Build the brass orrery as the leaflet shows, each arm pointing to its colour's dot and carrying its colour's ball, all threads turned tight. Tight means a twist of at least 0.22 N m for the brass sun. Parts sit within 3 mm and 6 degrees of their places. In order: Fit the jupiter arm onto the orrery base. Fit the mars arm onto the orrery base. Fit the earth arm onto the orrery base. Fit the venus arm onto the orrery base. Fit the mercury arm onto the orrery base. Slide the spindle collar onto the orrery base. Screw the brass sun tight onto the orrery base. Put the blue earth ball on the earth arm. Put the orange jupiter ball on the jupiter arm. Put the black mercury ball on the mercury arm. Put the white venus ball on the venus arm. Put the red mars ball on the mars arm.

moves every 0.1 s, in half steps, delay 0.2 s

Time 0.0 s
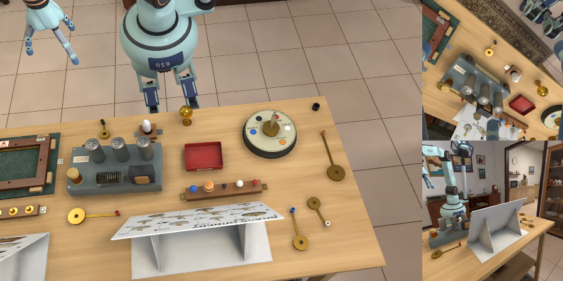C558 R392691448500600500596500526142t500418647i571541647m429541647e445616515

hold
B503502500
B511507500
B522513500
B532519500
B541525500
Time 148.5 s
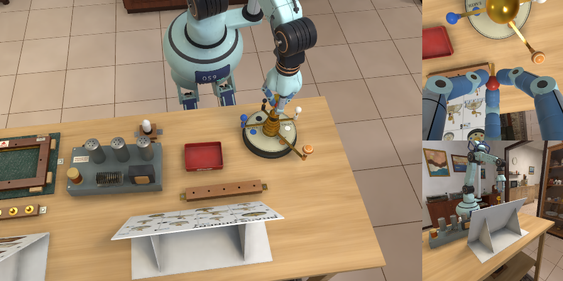C558 R551709412500600499582500443012t500486646i512507646m487507646e513622484

R535474594
R536482596
R536498596
R534524589
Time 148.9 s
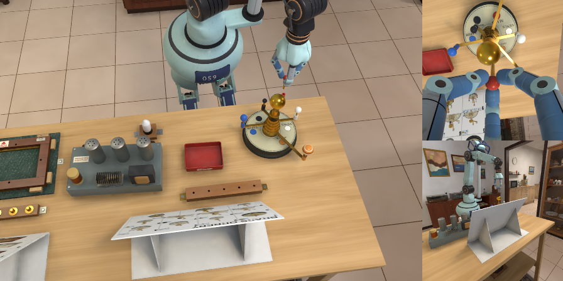C558 R559703436500600499582500443012t500486646i512507646m487507646e507616501

R530548581
R524570566
R518588551
R512598533
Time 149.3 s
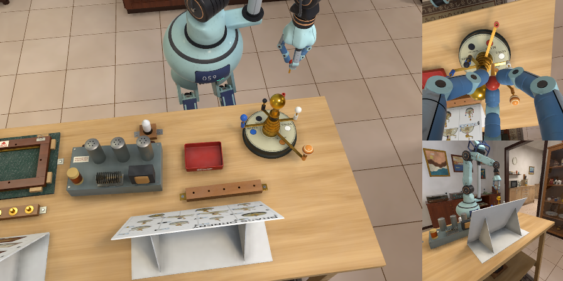C558 R566712453499600499582500443012t500486646i512507646m487507646e505615505

R508600519
R506596512
R502584507
R500562503
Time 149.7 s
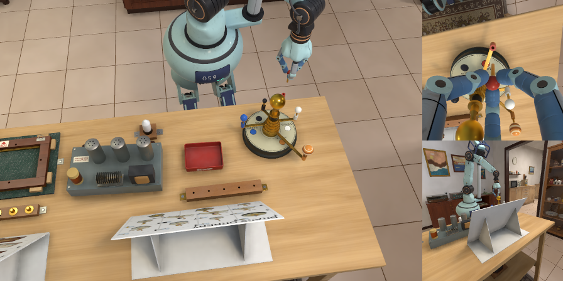C558 R568731458499600500582501443012t500486646i512507646m487507646e510616500

R499536502
R499518502
hold
hold
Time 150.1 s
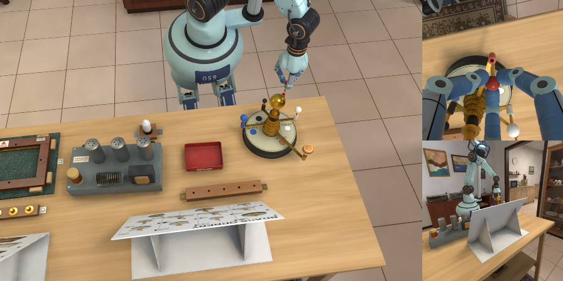C558 R568743459500600500582500443012t500486646i512507646m487507646e517619495

Rt500512494i486493492m514491492
R500500500
hold
hold
R498506499
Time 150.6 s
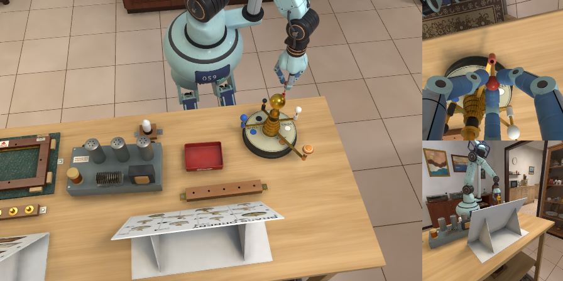C558 R568743459500600500582500443012t500486646i512507646m487507646e517619495

R497510500
R497512500
R500512500
R500512500
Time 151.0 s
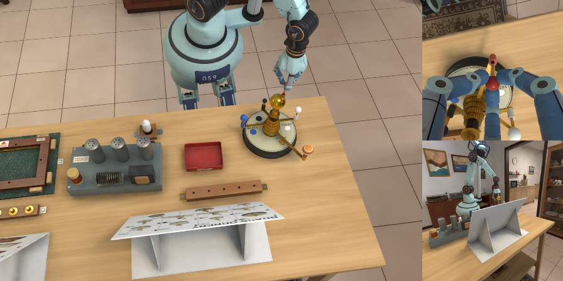C558 R567745459500600500582500443012t500486646i512507646m487507646e518620494

R500510500
R500506500
hold
hold
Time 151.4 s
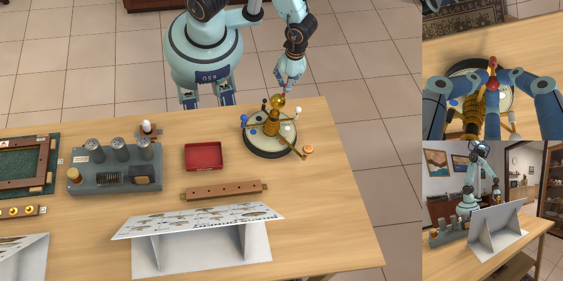C558 R567747459500600500582500443012t500486646i512507646m487507646e519620493

R500508500
R500518500
R500518500
R500514500
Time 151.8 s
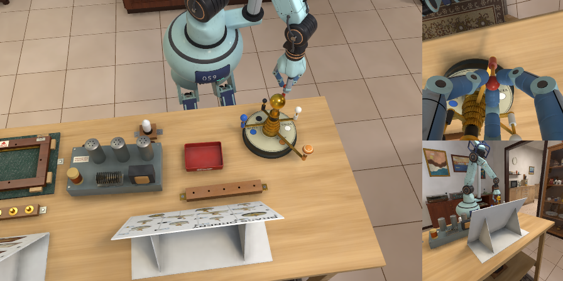C558 R567748459500600500582500443012t500486646i512507646m487507646e520621492

hold
hold
hold
Rt500506497i493496496m507496496
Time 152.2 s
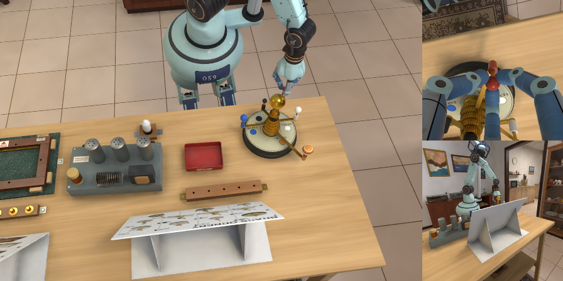C558 R567751459500600500582500443012t500486646i512507646m487507646e522622491

Rt500500499i499500500m501500500
R500498500t500498500i502501500m498501500
R500496500t500496500i503502500m497502500
R500486500t500494500i505503500m495503500
R500474500i505503500
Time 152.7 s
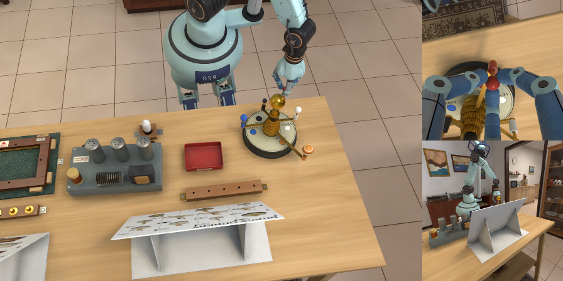C558 R567751459500600500582500443016t500484646i514508646m485509647e521621491

R497464500m498501500
R497458500t500494500i506504500m495503500
R497454500t500483501i515509501m486508500
R494454501t500477500i520512500m480512500
